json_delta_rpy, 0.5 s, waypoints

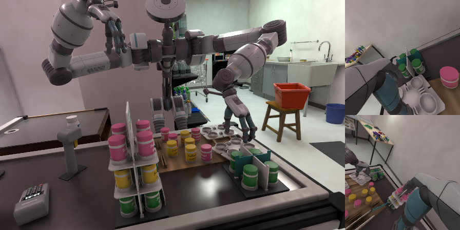R 599 -302 489, 0 0 -100, 91 41 0, 119, tips 21 -14 152, 30 130 154, 6 130 155. L 708 166 101, 1 -1 -100, -96 -28 -1, 94, tips 21 0 153, 30 -115 155, 5 -114 155. Camera 1427 -241 469, -93 17 -31, 20 98 -7

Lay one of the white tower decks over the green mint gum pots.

{"right": {"position": {"x": 0.5, "y": 0.0, "z": -0.6}, "thumb": {"thumb_x": 0.0, "thumb_y": 0.1, "thumb_z": 0.0}, "index": {"index_x": 0.0, "index_y": -0.1, "index_z": 0.0}, "middle": {"middle_x": 0.0, "middle_y": -0.1, "middle_z": 0.0}}, "left": {"position": {"x": -7.5, "y": 0.2, "z": -26.0}, "rotation": {"roll": 0.4, "pitch": 0.9, "yaw": 1.3}, "grip": 0.87, "thumb": {"thumb_x": 0.0, "thumb_y": 3.8, "thumb_z": 0.0}, "index": {"index_x": 0.0, "index_y": -4.9, "index_z": 0.0}, "middle": {"middle_x": 0.0, "middle_y": -5.7, "middle_z": 0.0}}}
